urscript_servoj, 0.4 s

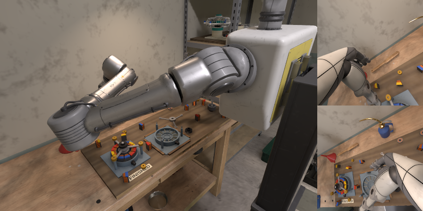R joints 39 56 -44 115 -104 57 -76, 499 -59 279, -21 88 -43, 71 -17 -69, 104, tips 9 -10 133, 25 112 135, 7 113 135, -11 113 131. L joints 41 64 -45 126 41 -79 65, 615 278 292, 0 0 -100, -100 0 0, 104, tips 9 10 133, 25 -112 135, 7 -113 135, -11 -113 131. Torso joints 934. Base. Camera -173 654 709, 67 -58 -47, -67 -74 -4
servoj([0.6816, 0.9842, -0.7649, 2.0080, -1.8141, 0.9906, -1.3293]) # right
rq_move(0) # right
set_thumb([0.009, -0.010, 0.133]) # right
set_index([0.025, 0.112, 0.135]) # right
set_middle([0.007, 0.113, 0.135]) # right
set_ring([-0.011, 0.113, 0.131]) # right
servoj([0.7112, 1.1205, -0.7911, 2.2047, 0.7109, -1.3834, 1.1406]) # left
rq_move(0) # left
set_thumb([0.009, 0.010, 0.133]) # left
set_index([0.025, -0.112, 0.135]) # left
set_middle([0.007, -0.113, 0.135]) # left
set_ring([-0.011, -0.113, 0.131]) # left
set_torso([0.934])
set_base([0.000, 0.000, 0.0000])

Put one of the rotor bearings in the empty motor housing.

servoj([0.5197, 0.8813, -0.6881, 1.8118, -1.2665, 0.5300, -0.7328]) # right
servoj([0.7126, 1.1208, -0.7907, 2.2054, 0.7124, -1.3849, 1.1407]) # left
set_base([0.000, 0.000, 0.0001])
